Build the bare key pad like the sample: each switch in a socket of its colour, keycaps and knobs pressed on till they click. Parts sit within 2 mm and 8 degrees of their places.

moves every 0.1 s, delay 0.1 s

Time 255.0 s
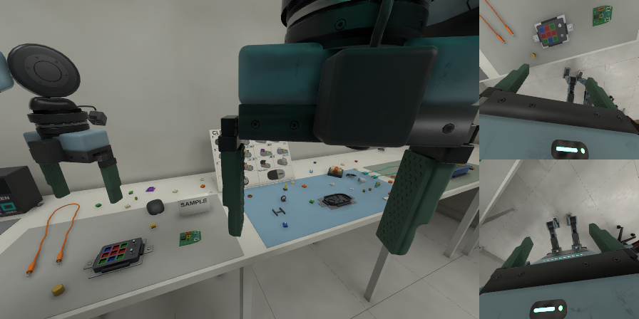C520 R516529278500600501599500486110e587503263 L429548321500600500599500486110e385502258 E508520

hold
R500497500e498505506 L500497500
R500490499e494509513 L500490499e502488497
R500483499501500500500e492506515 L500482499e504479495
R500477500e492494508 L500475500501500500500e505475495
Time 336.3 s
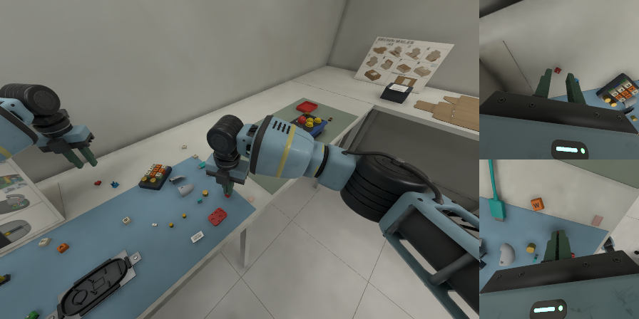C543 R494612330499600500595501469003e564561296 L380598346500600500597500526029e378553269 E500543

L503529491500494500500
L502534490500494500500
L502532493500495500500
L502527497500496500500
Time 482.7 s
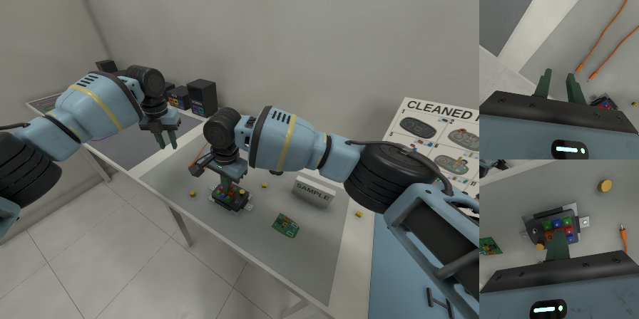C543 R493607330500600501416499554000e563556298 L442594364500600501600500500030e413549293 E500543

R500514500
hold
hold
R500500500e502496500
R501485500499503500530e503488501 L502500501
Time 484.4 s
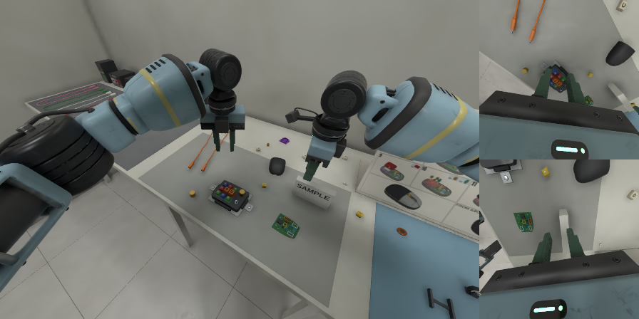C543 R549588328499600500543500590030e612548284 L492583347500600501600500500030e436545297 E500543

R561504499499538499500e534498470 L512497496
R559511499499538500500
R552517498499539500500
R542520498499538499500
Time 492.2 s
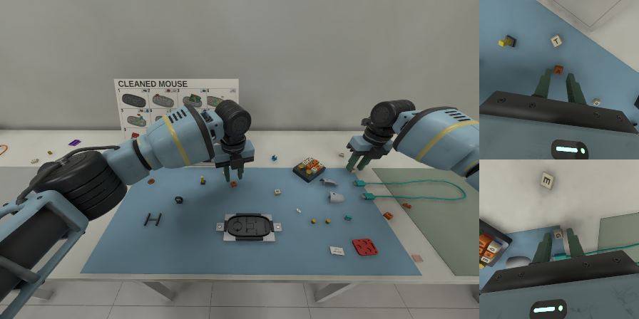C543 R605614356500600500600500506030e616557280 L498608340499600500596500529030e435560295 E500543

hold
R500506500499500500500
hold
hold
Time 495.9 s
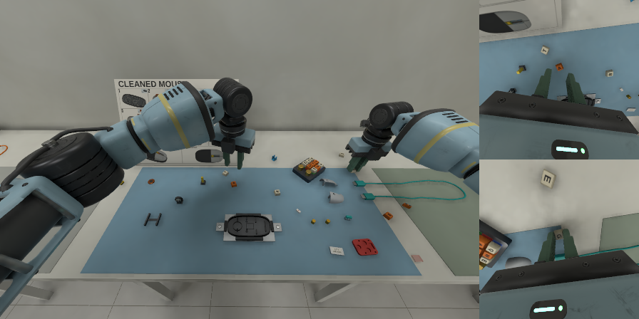C543 R605614356500600500600500506017e616557280 L498596343500600501592501460030e437552296 E500543

L500518495500542500500
L500520496500542500500
L500521497500539501500
L500521498500524501500
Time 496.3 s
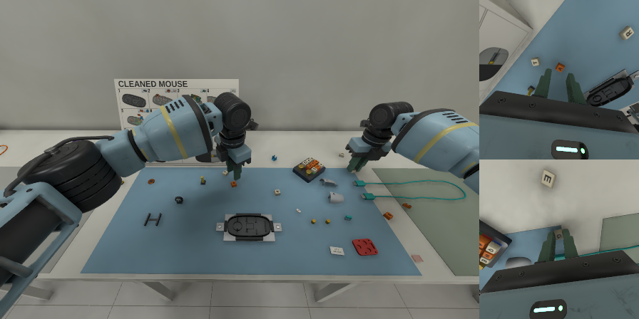C543 R605614356500600500600500506017e616557280 L498604340500600501549500413030e435556296 E500543

L500519499
L500511500
hold
L500500500
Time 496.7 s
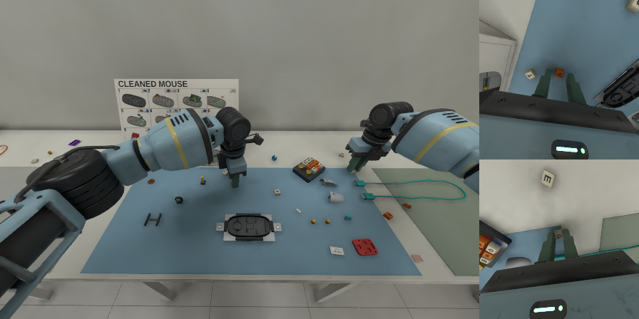C543 R605614356500600500600500506017e616557280 L497611340499600501529501404030e435559295 E500543

hold
hold
L500497500
L500493500
L500490500e498491501
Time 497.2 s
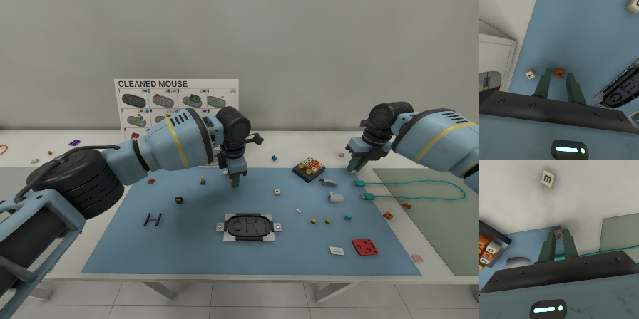C543 R605614356500600500600500506017e616557280 L498611340499600501530501405030e435559295 E500543

L500488500
L500487500
L500486500500498499500
L500485501500485499500
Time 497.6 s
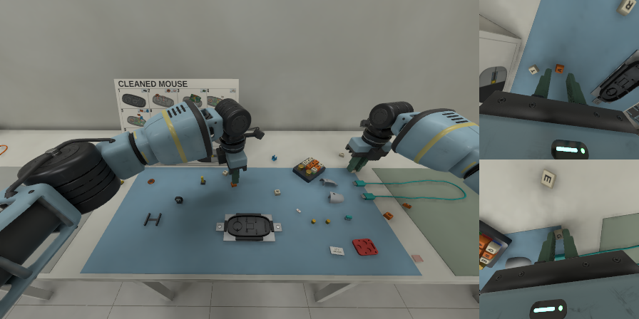C543 R605614356500600500600500506017e616557280 L498605340500600501530501405030e434556296 E500543

L500486501500471500500
L501486501500464500500
L500486502500463500500
L500487504500464500500e504492501
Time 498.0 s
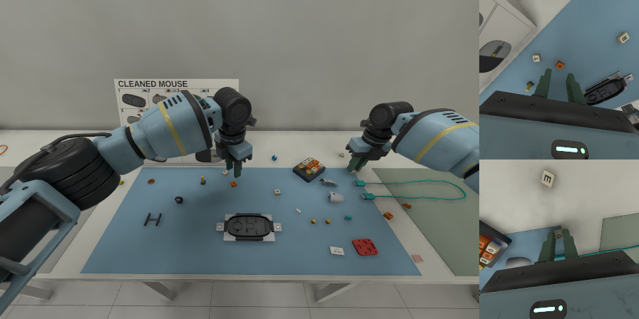C543 R605614356500600500600500506017e616557280 L497599340500600501567501426030e435554296 E500543

L500488505500464500500
L500490507500463500500
L500493508500465500500
L500496507500470500500
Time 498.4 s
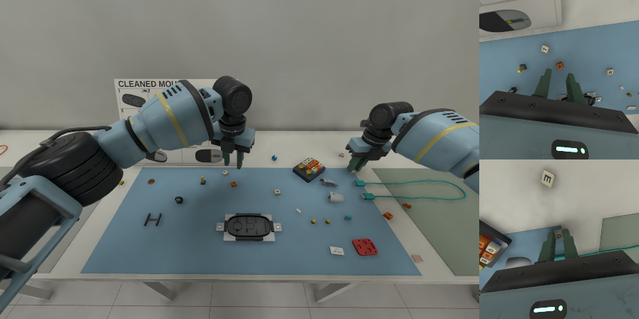C543 R605614356500600500600500506017e616557280 L497594343499600500596501473030e437551297 E500543

L500499505501477500500
L500500503501487500500
hold
hold
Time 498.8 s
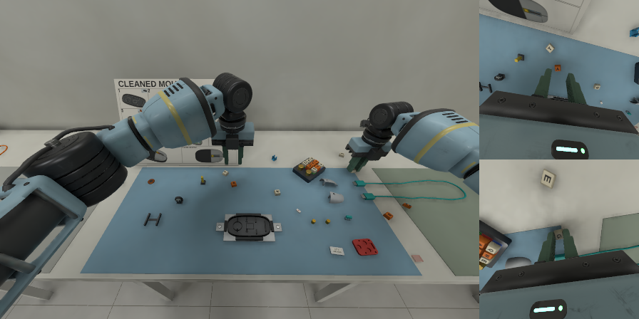C543 R605614356500600500600500506017e616557280 L497593345499600501600501501030e439551297 E500543

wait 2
L500501499500518500500
L500502497499535500500e497498500
L500504496499541500500
L500504497500541500500
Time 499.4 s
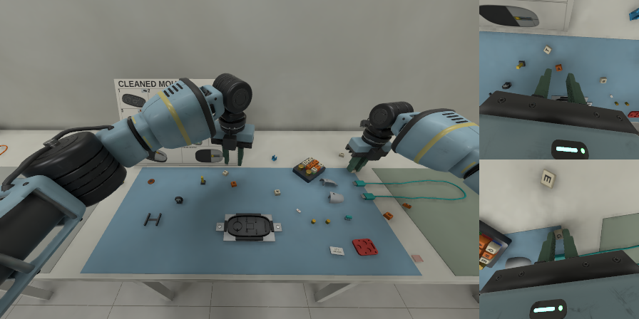C543 R605614356500600500600500506017e616557280 L498594344500600500597501475030e438551297 E500543

L500505497500541500500
L500505497500542500500e496499500
L500506497500542500500e496499500
L500506497500541501500e498499500
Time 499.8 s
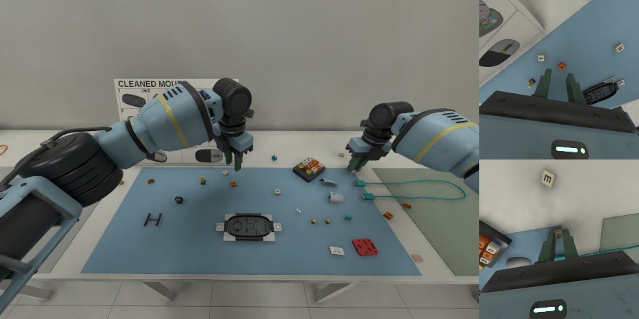C543 R605614356500600500600500506017e616557280 L498596343500600501563500422030e436551296 E500543

L500507497499541501500
L500507498499542500500
L500508498500542500500
L500508498500541500500
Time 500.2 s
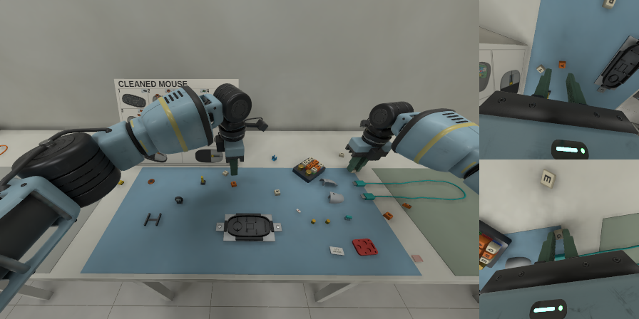C543 R605614356500600500600500506017e616557280 L498599342500600500505500400030e436552296 E500543

L500508498500541500500e498500500
L500509498500541500500e497499500
L500509499500542501500
L499509499500541501500
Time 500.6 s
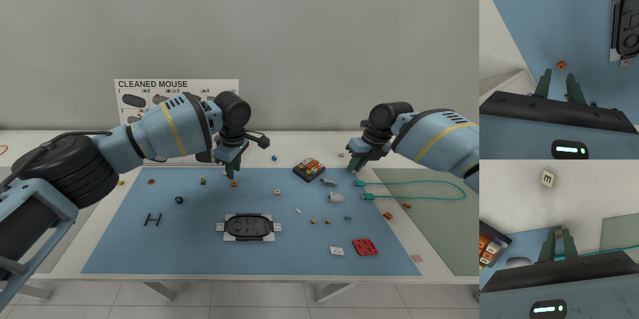C543 R605614356500600500600500506017e616557280 L498603341500600500445500416030e435553296 E500543

L500509499500541500500
L500510499500538500500
L500514499500524500500
L500517500500509500500
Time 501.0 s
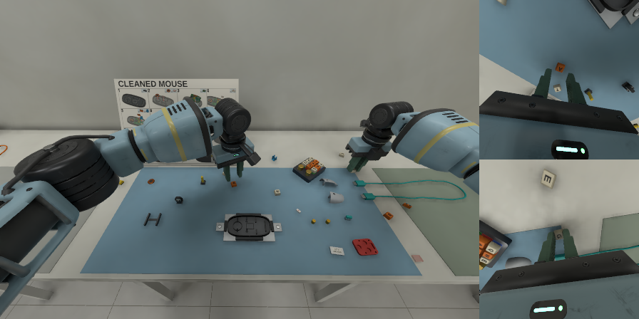C543 R605614356500600500600500506017e616557280 L498607340500600501407500463030e434554296 E500543

L500511500
L500503500
hold
hold
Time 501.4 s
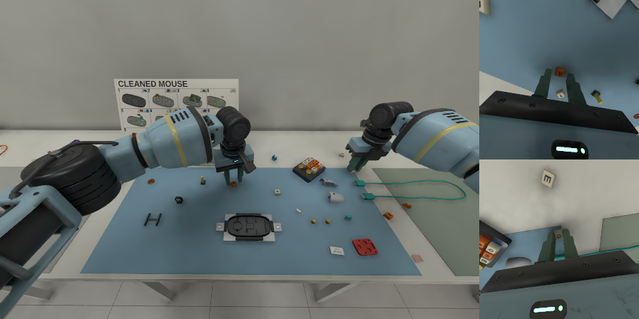C543 R605614356500600500600500506017e616557280 L498611340500600501405500470030e434557296 E500543

hold
L500500500500482500500e500498500
L500500500500465500500
L500500499500459500500
L500501499500458500500
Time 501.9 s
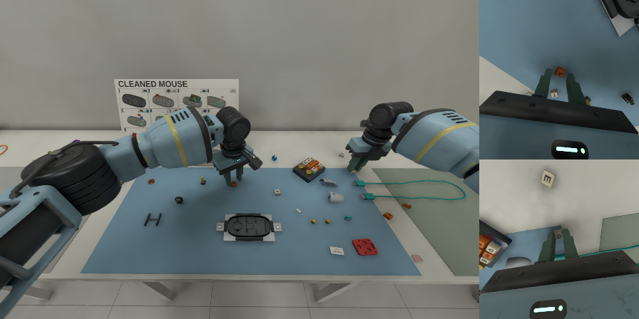C543 R605614356500600500600500506017e616557280 L498611340499600501415500447030e435557296 E500543

L500500499500458499500
L500500499500459499500e499501500
L499500500500459500500
L500500500500459500500
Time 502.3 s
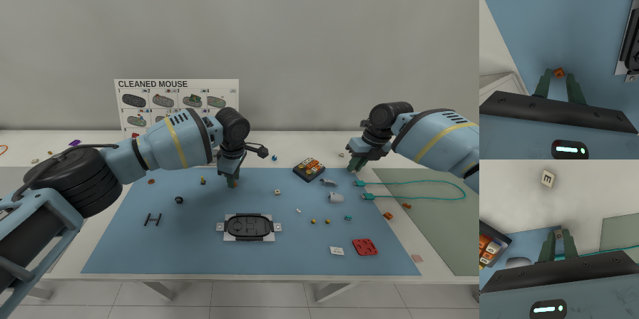C543 R605614356500600500600500506017e616557280 L497612340500600500463500407030e434559295 E500543

L500500499500459500500
L500502499500461500500
L500509500500476500500e501503500
L501514500
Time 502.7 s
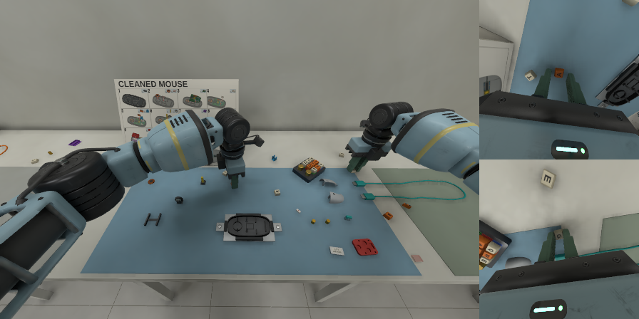C543 R605614356500600500600500506017e616557280 L497612340500600500524500403030e434560295 E500543

L500510500500499500500
hold
hold
hold
L500504500500500500500
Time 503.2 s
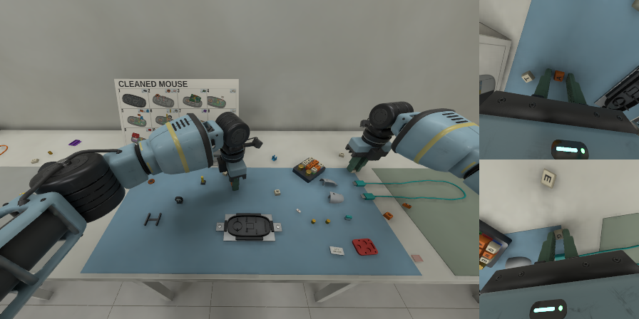C543 R605614356500600500600500506017e616557280 L497615340500600500531500405030e435561295 E500543

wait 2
L500499500500500500497
L500495501
L500494501500500500497
hold
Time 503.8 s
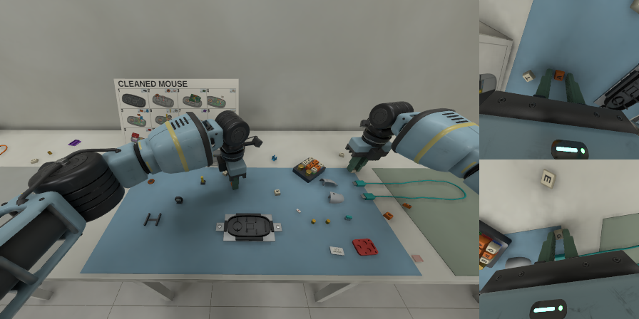C543 R605614356500600500600500506017e616557280 L497613340500600500531500405024e434561295 E500543

hold
L500500500500500500497
hold
L500500500500501500497
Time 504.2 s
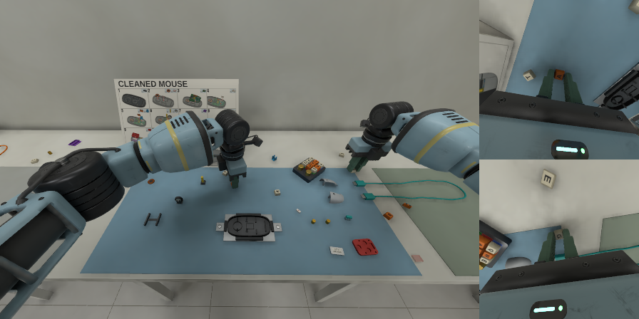C543 R605614356500600500600500506017e616557280 L497613340500600500531500405021e434560295 E500543

hold
L500500500500500500497
hold
L500500500500500500497
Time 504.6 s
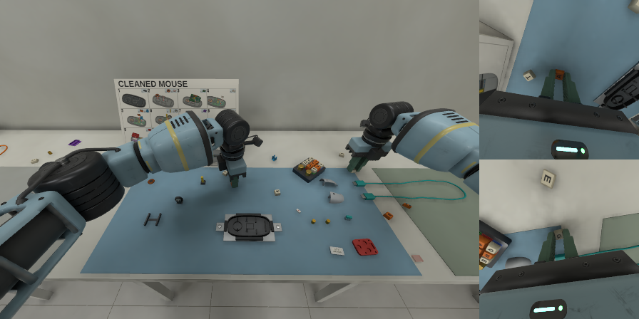C543 R605614356500600500600500506017e616557280 L497613340500600500530500405016e434560295 E500543

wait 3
R497487499 L499487500
R492474498500499500500 L497473501500501500500
R483465494500494500500 L489464503500508500500
R471466490500490500500e504485498 L478463506500516500500
R457476486500488500500e502489499 L462470511500520500500
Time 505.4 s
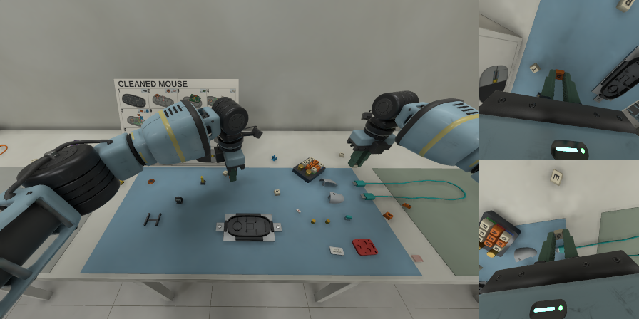C543 R602607355500600500600500508017e617554279 L496606340500600500528500404016e433556296 E500543

R448489482500487500500 L450480514500521500500
R443498480499487500500 L445486515499521500500
R442499480499487500500 L444487516500521500500
R442500480500487501500 L445488516500520500500e470489492
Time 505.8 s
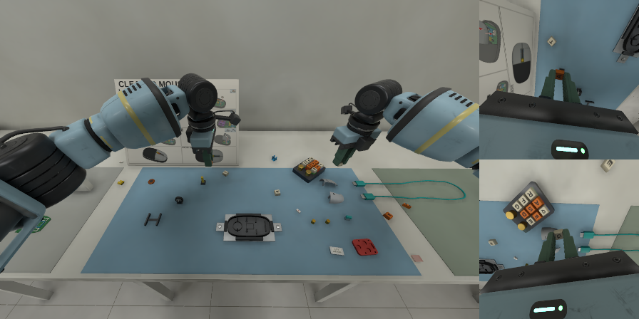C543 R583598349500600501597500526017e617552280 L479594345500600500499500400016e420550294 E500543

R442500480500487501500e484502511 L445488515500520500500
R443500480499487500500e480499513 L451489513500521500500
R443499481500487500500e476500515 L458490512500520501500
R443500480500488501500e473502515 L468493509500517501500
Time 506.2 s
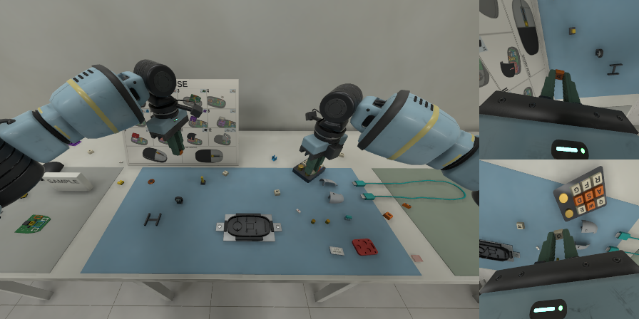C543 R555598339500600500588500547017e609553285 L452588352501600500464500407016e408546290 E500543

R443500480499487501500 L477495506500513500500
R443500480499487500500 L488497503500507500500
R443501480500487500500
R444500481500488501500
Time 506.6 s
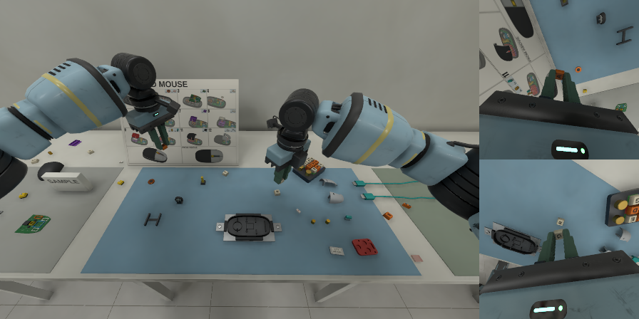C543 R529598330500600500577500563017e596554292 L441586355500600499447500415016e404544289 E500543

R445500481500488501500e459498511
R450500483500487500500
R457499485500487500500
R467500489500490501500
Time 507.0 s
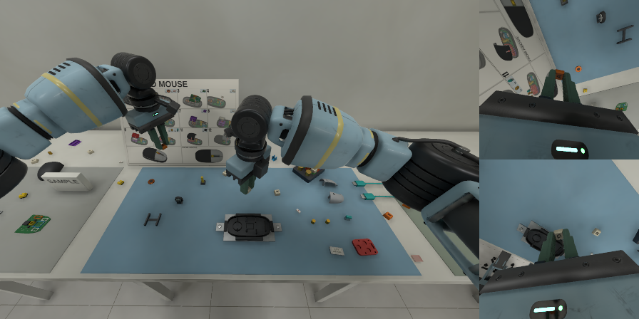C543 R505598322500600500564500577017e578554296 L441586355500600499447499415016e405544289 E500543

R477500492500492501500
R488500496
hold
hold
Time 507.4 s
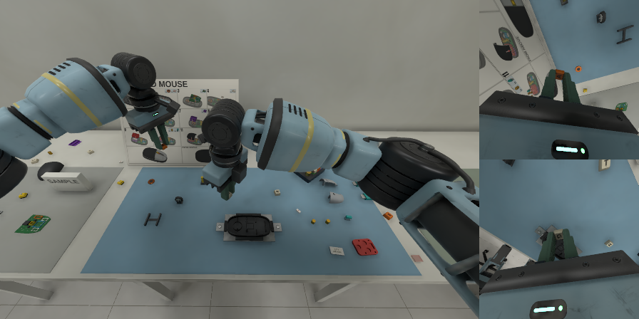C543 R495598318500600499554501584017e569554297 L442586355500600499447499415016e405544289 E500543

hold
R500500500
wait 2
B500501501
B501503502
